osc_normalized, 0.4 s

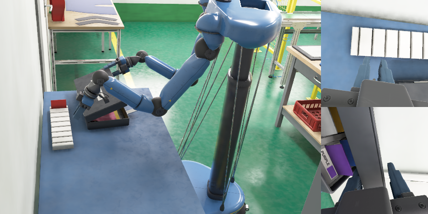R 626 -131 140, 83 40 -38, 34 16 93, 52. L 649 381 141, 47 14 -87, 28 -96 0, 20. Base. Camera 139 1868 1102, 7 -86 -50, -99 -12 8

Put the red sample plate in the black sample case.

[-0.070, -0.032, -0.186, 0.090, -0.197, 0.002, -0.10, 0.095, -0.080, -0.004, 0.009, -0.008, 0.071, 0.57, 0.000, 0.000, 0.000]
